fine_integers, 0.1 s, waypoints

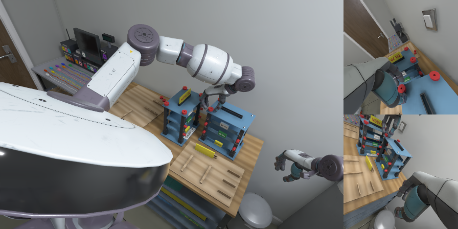R 732 -244 197, 1 0 -100, 67 74 1, 31, tips 22 32 153, 33 84 154, 9 83 154. L 765 189 274, 2 -1 -100, 27 -96 1, 34, tips 21 -31 153, 33 -85 155, 9 -86 155. Base. Camera 68 -180 890, 54 51 -67, 72 -69 5
73176,-24437,19663,11341,29253,77,3090,2179,3202,15271,3343,8351,15448,928,8314,15416,76501,18939,27438,31024,4286,272,3438,2134,-3075,15315,3332,-8544,15504,911,-8561,15474,0,0,0

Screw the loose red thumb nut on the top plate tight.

73223,-24378,19645,11333,29230,123,3067,2173,3224,15265,3345,8344,15450,930,8307,15420,76516,19022,27456,30428,7841,68,3440,2082,-2943,15263,3379,-8531,15458,910,-8549,15404,-20,25,8
